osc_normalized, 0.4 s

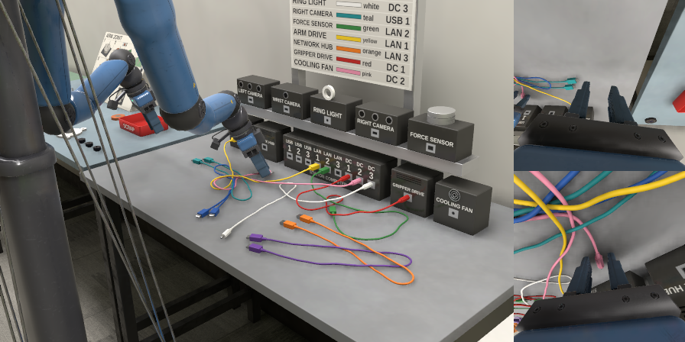R 544 6 17, 34 -24 -91, 59 81 0, 30. L 391 328 116, 34 -8 -94, 23 97 0, 34. Base. Camera -462 -1209 654, 58 72 -38, 76 -64 -5

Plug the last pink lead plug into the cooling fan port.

[0.001, 0.001, -0.002, 0.000, 0.000, 0.000, 0.99, 0.000, 0.000, 0.000, 0.000, 0.000, 0.000, 0.27, 0.000, 0.000, 0.000]
